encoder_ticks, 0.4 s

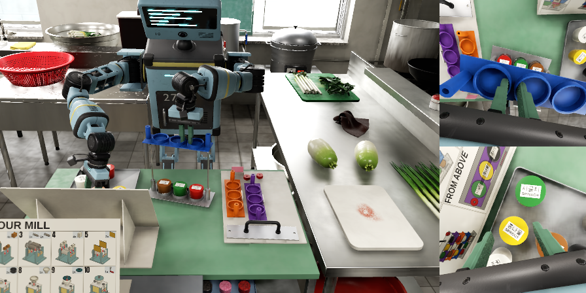R joints 115 31 -118 70 -94 70 -84, 626 -313 928, 17 -24 -96, -81 -58 1, 69. L joints 120 8 -89 65 100 -98 43, 550 25 1117, 0 1 -100, -26 -96 0, 17. Torso joints 471. Base. Camera 1737 84 1733, -88 4 -47, 4 100 3
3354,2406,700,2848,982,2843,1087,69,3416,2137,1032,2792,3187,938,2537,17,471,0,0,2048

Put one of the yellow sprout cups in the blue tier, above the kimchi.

3353,2405,700,2847,982,2843,1087,69,3404,2175,1037,2890,3181,957,2595,0,471,0,0,2048
